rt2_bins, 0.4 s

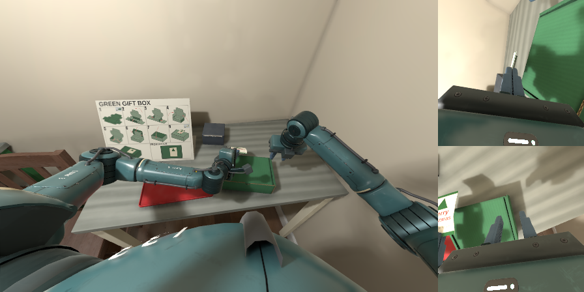R 534 -135 918, 27 3 -96, 8 -100 -1, 36. L 516 31 923, 90 -25 -35, -38 -6 -92, 0. Base. Head 12 45. Camera 109 17 1365, 69 15 -71, 21 -98 0

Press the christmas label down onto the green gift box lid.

0 128 128 128 128 128 128 172 87 81 127 128 128 125 250 128 128 128 128 128
